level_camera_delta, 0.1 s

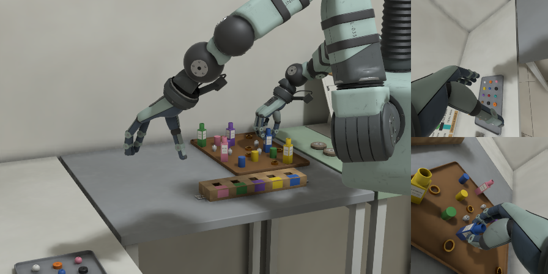R 191 588 1981, 1 100 1, -94 1 -33, 19, tips 13 23 105, 20 55 105, 5 55 105, -9 34 56. L -86 391 1210, 0 100 0, 92 0 -38, 81, tips 13 10 103, 18 -89 104, 3 -89 105, -11 -90 102. Base. Camera 1444, 0 29 96, 100 0 0

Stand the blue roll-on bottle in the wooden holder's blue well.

R500500500500500500484t500504500i500495500m500495500r500500500 L500500500500500500500 B500500500
